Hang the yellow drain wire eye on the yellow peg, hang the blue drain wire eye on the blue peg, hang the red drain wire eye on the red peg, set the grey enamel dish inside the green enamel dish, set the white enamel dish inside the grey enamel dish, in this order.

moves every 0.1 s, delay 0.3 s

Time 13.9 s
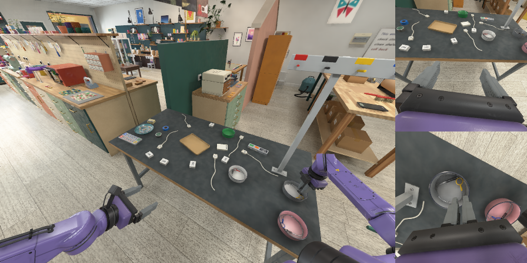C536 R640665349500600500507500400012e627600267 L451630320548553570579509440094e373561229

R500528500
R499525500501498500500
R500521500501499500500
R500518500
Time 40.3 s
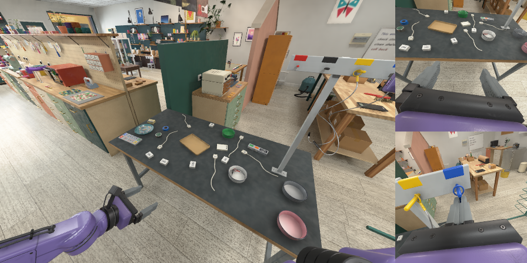C536 R663532366560523577579500438004e630580266 L451631320548553570579509440094e373562229

hold
hold
hold
hold
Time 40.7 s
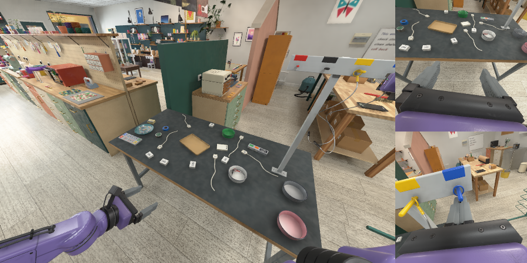C536 R664532368560523577579500438004e630580267 L451631320548553570579509440094e373562229

hold
hold
hold
hold
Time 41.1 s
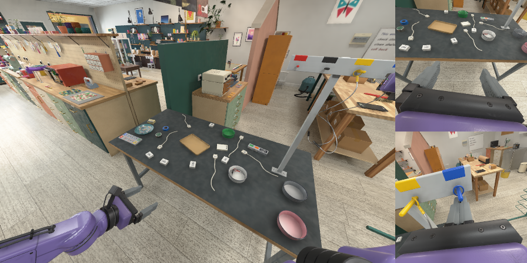C536 R664532368560523577579500438004e630580267 L451631320548553570579509440094e373562229

hold
hold
hold
hold
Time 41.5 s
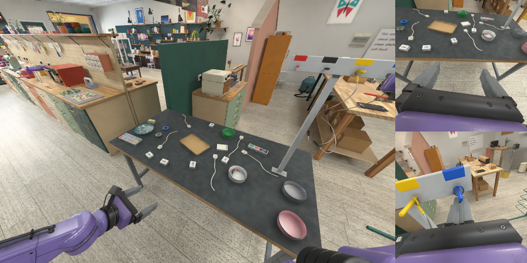C536 R664532368560523577579500438004e630580267 L451631320548553570579509440094e373562229

R499500500500500500522
hold
hold
hold
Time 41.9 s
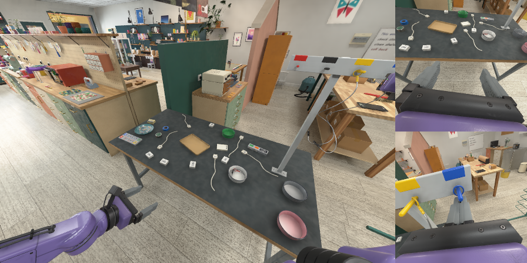C536 R664532368560523577579500438004e630580267 L451631320548553570579509440094e373562229

R500500499
R495499493
R489499485e502501487
R479498474
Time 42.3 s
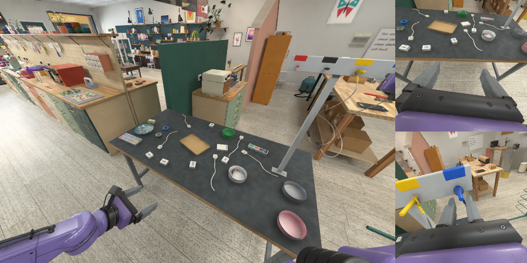C536 R664532368560523577579500438026e630580267 L451631320548553570579509440094e373562229

R472498466498500500486
R465503462492498499500
R460512464485496497500
R458525475481495496500
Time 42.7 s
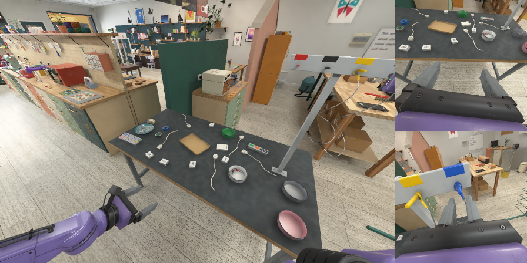C536 R660531363560523577579500438026e631580263 L451630320548553570579509440094e373561228

R458537488479494496500
R461546500479494496500e499491490
R464550509478493496500e501490495
R467552514479492497500e500489501
